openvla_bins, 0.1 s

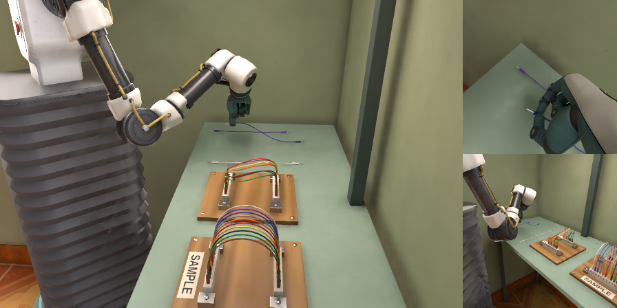R 4 -91 1238, -5 90 42, 0 -42 91, 0, tips 18 37 106, 20 52 107, 6 45 62, -10 42 56, -22 42 51. Base. Camera 513, -1 -90 -44

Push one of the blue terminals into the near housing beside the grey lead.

134 117 123 130 138 119 0 128 128 128 128 128 128 128 128 128 128 128 128 128 128 128 128 128 128
